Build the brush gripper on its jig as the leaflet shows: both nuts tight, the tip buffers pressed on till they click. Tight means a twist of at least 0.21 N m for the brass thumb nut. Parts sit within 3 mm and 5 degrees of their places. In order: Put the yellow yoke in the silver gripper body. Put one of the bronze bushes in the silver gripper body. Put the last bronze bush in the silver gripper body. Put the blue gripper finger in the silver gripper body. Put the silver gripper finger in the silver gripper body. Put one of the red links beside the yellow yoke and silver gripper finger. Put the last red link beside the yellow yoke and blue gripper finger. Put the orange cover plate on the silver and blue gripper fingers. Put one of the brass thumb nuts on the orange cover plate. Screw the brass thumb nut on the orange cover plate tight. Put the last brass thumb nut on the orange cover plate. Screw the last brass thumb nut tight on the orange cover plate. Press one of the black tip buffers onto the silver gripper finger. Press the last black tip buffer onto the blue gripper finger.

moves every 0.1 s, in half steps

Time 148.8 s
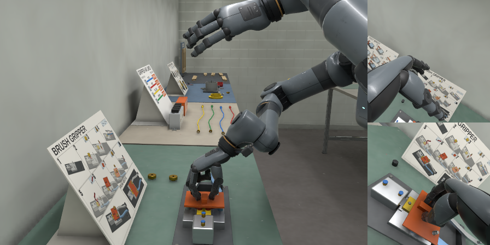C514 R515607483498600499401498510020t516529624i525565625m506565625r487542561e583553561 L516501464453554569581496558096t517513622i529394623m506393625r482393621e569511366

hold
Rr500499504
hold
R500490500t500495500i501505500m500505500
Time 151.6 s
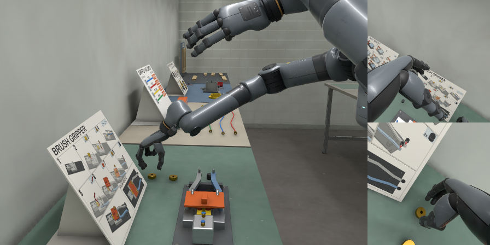C514 R473613560500600500404500527041t517518624i526575625m506576625r487540567e582538568 L516501464453554569581496558096t517513622i529394623m506393625r482393621e569511366

hold
hold
R502506499
R502514499
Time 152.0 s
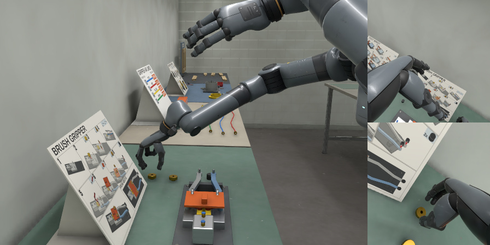C514 R473613560500600500404500527041t517518624i526575625m506576625r487540567e582538568 L516501464453554569581496558096t517513622i529394623m506393625r482393621e569511366

R503520501
R501520502
R501522502
R500520500
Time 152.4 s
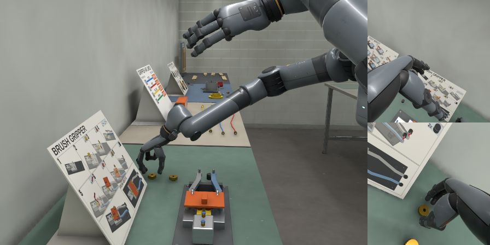C514 R473617561500600500404500527041t517518624i526575625m506576625r487540567e581540567 L516501464453554569581496558096t517513622i529394623m506393625r482393621e569511366

R500518500
R500514500
R500512500
R500508500
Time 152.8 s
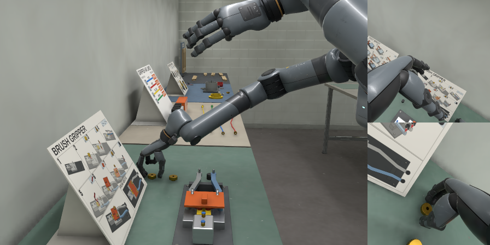C514 R473621561500600500404500527041t517518624i526575625m506576625r487540567e581542565 L516501464453554569581496558096t517513622i529394623m506393625r482393621e569511366

hold
hold
Rt500504500i500497500m500497500
Rt500506500i500495500m500495500
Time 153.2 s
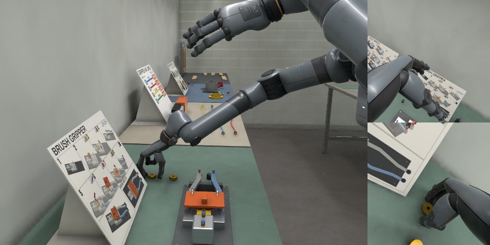C514 R473621561500600500404500527038t517520624i526574625m506574625r487540567e581542565 L516501464453554569581496558096t517513622i529394623m506393625r482393621e569511366

Ri500495500m500495500
Rt500505500i500495500m500495500
Rt500504500i500495500m500495500
Rt500504500i500495500m500495500
